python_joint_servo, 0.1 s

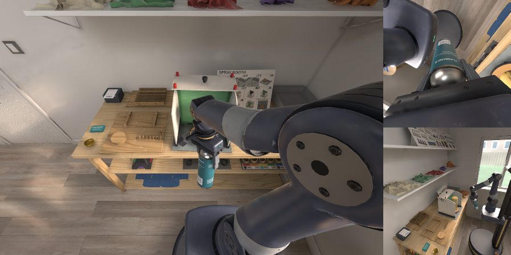R joints -22 9 109 -1 76 70, 297 92 279, -23 -12 -97, 71 66 -25, 65. Torso joints 583. Base. Head 0 49. Camera 19 154 786, 66 0 -75, 0 -100 0
arm.servo_j([-0.385, 0.163, 1.905, -0.021, 1.334, 1.226])
arm.gripper.move(0.065)
torso.move(0.583)
base.move(0.000, 0.000, 0.000)
head.move(0.001, 0.849)

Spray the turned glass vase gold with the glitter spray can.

arm.servo_j([-0.448, 0.176, 1.831, 0.016, 1.389, 1.369])
arm.gripper.move(0.055)
